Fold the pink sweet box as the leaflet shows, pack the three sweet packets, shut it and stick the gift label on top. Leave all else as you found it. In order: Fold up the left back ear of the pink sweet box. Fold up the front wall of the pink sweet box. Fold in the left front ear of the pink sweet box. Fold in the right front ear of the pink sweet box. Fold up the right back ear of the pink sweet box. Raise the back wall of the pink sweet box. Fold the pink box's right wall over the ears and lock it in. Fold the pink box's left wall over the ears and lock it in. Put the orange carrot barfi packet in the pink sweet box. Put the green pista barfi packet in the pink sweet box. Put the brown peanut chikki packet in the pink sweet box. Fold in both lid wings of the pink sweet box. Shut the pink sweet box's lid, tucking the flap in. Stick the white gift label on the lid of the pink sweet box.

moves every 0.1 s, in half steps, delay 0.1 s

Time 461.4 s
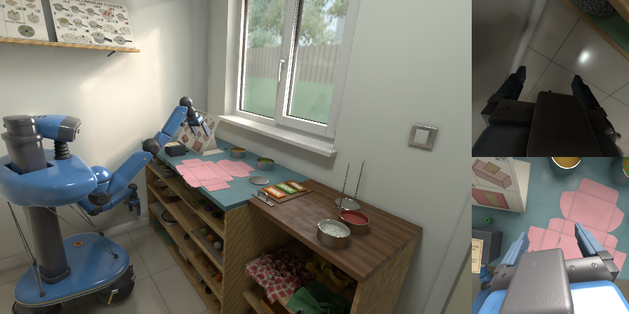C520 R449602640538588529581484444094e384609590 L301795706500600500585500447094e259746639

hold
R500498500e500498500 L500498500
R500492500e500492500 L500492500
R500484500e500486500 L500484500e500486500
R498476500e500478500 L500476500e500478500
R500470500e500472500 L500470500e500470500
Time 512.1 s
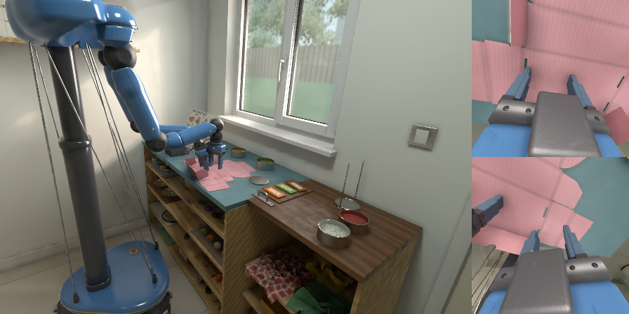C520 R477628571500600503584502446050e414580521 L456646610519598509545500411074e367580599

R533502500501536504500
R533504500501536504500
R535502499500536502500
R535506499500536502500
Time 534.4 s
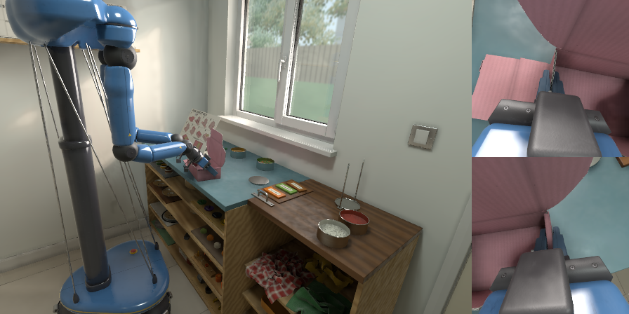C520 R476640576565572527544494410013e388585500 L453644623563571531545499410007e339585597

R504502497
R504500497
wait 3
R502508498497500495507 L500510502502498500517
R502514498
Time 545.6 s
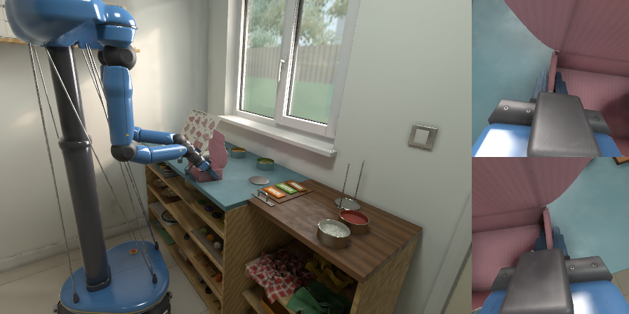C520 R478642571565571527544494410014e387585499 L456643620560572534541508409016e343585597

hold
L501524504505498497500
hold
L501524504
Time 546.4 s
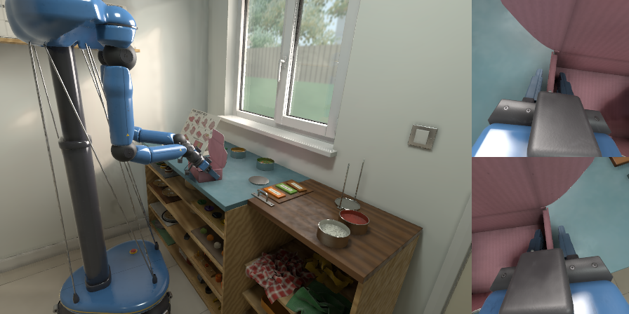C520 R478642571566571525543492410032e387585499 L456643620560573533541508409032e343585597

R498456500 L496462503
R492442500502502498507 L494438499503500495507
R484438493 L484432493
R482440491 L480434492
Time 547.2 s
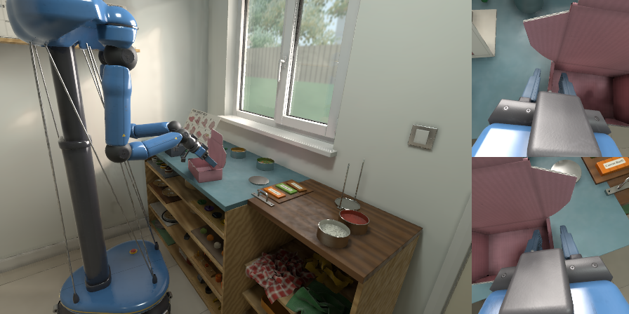C520 R474623569567571524542492410039e383584494 L451622618562571535541509409039e336585597

hold
hold
hold
hold
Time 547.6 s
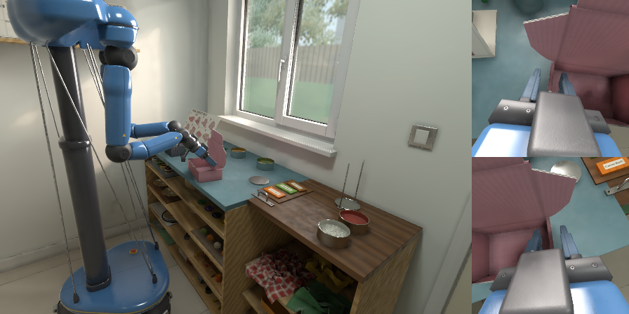C520 R474623569567571524542492410039e383584494 L452623618562571535541509409039e335585597

R500500500 L498500500
R498500500
L498500498
hold
hold
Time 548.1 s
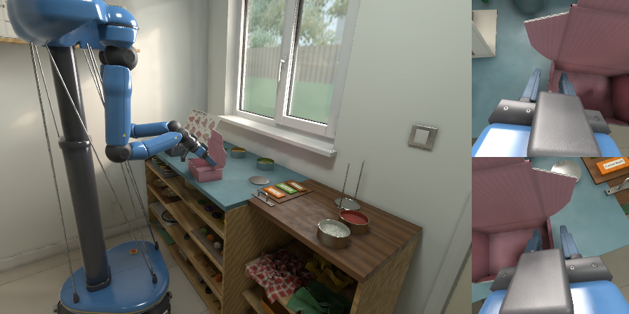C520 R473623569567571524542492410039e383584494 L451622618562571535541509409039e335585597

R498500498 L498498500
R483500489 L489490494
R467500480 L477480486
R454500475 L470472484
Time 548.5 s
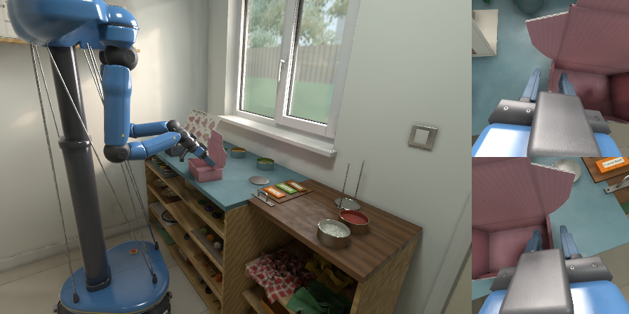C520 R471623568567571524542492410039e382584492 L449621617561571535541509409039e334585597

R449500471 L468470482
R449500471 L470470482
R449500471 L470472482
R449500471 L473472485
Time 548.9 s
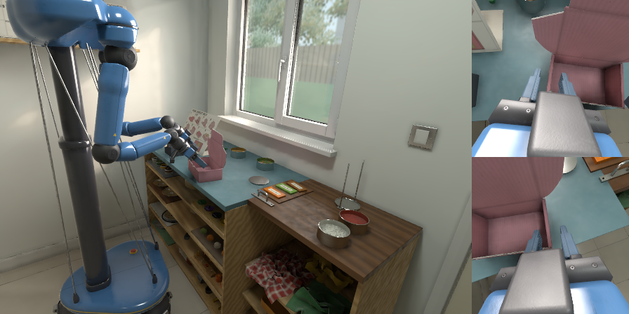C520 R460622561567570524542492409039e376581483 L442614613562571535541509409039e328584597

R451500471 L477476486
R454500473 L486486491
R461502477
R479502488 L500500500
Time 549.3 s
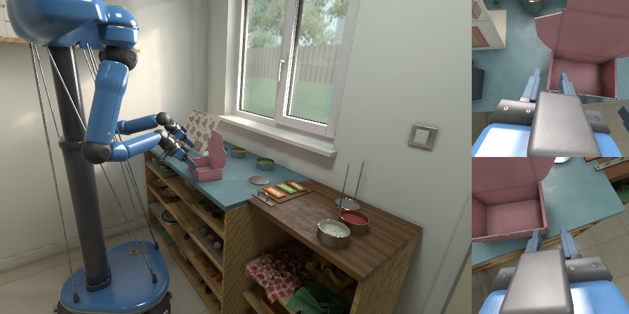C520 R449622555567570524542492410039e373577471 L438610610562571535541509409039e324584598

R495500497
hold
hold
hold
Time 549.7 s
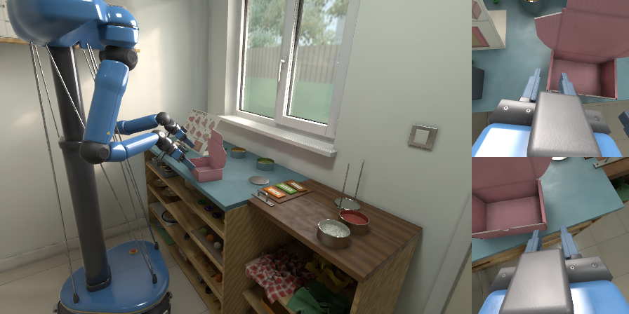C520 R448622554567571524542492410039e373576468 L438610611562571535541509409039e324584598

B501495497
B504485491
B507473485
B510463480
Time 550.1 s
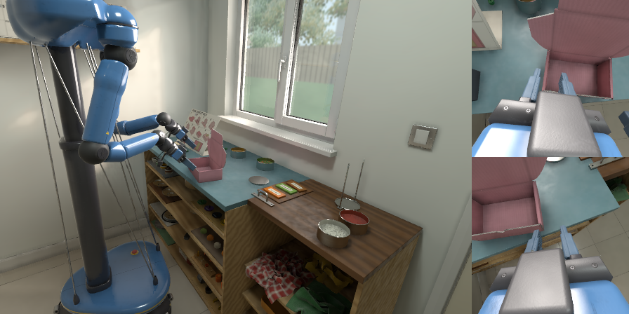C520 R450622550567570523540491409039e375576466 L441610607563570533540508409039e327584597

B512454476
B513447472
R502500498500500500500 B514442468
B514440466
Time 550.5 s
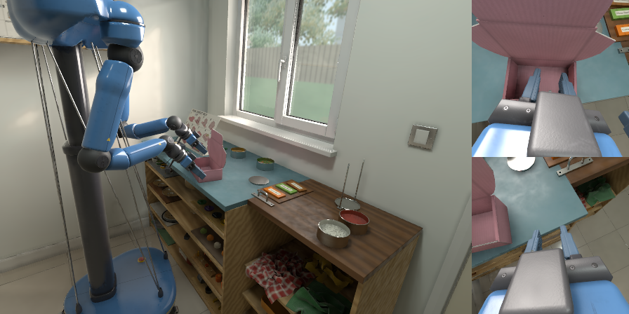C520 R469623520569571516531491405039e385576443 L466610577565571528531509405039e351584578

B514439466
B514440467
B514443469
B513448472
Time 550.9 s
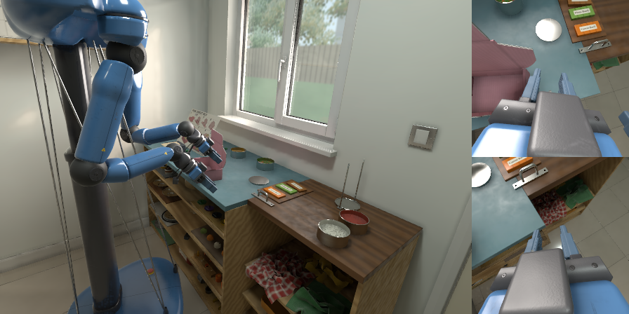C520 R483622491570571510523491403039e392576425 L485610548567571522522509403039e368584562

B511455475
B509464479
R495498505 B507474485
B504485492
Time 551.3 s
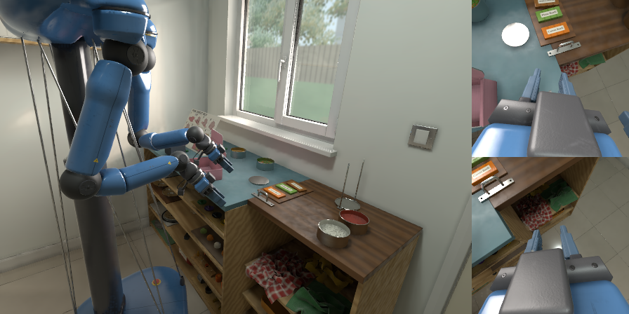C520 R492623467571571505516492402039e397576406 L498610524569571517515509402039e384584545

B502493497
B504493496
B510485490
B516475484
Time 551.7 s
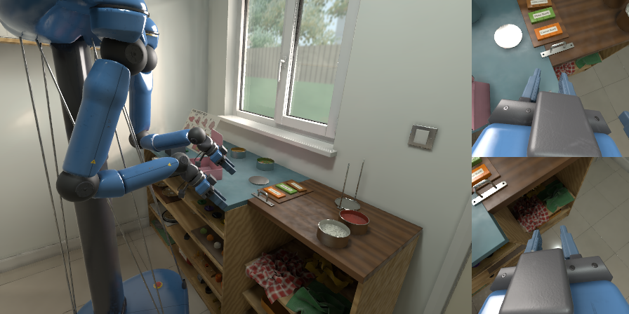C520 R494622463571570503514491401039e398576401 L501610519569570516513508401039e388584540

B521465479
B525457474
B528451470
B529448467
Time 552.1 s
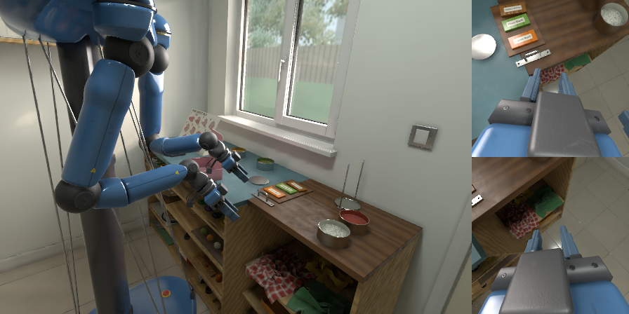C520 R506623441571571499507491401039e405576389 L517610496570571511506509401039e403584528

B530446466
B531445466
B531446467
B530449468
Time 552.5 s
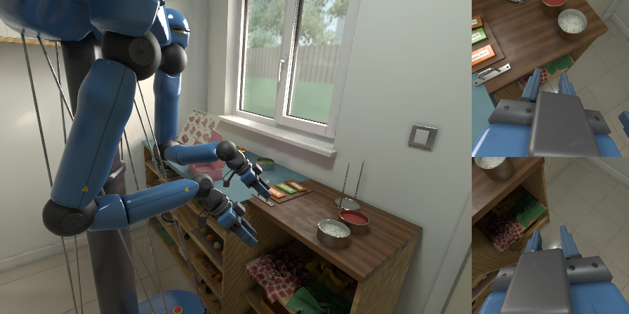C520 R520622408570570491496491400039e414576367 L537610463571571503496509400039e427584506

B527454471
B523461475
B518469480
B513478486
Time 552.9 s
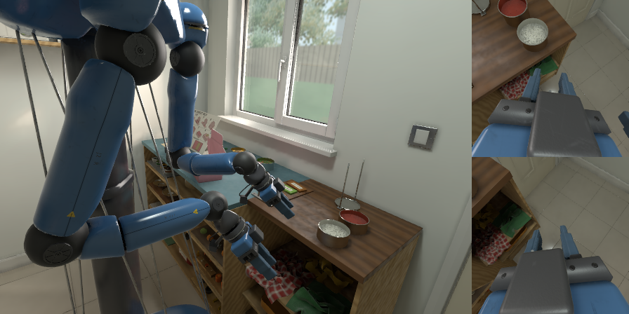C520 R529623380569571486488492401039e420576348 L551610433571571498487509401039e445584485

B507487492
hold
hold
hold
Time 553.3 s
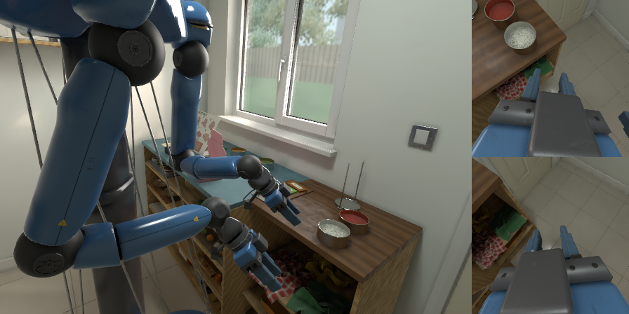C520 R530623373569571484486492401039e421576342 L553610426571571496485509401039e450584478

hold
hold
hold
hold
